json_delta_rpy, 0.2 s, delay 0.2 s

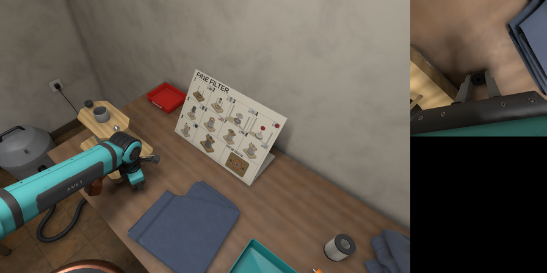R 540 7 840, 0 0 -100, -51 -86 0, 29. Base. Camera 281 -432 1654, 56 33 -76, 52 -85 1

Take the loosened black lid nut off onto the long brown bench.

{"arm": {"position": {"x": -0.5, "y": -0.4, "z": 0.5}, "grip": 0.36}}
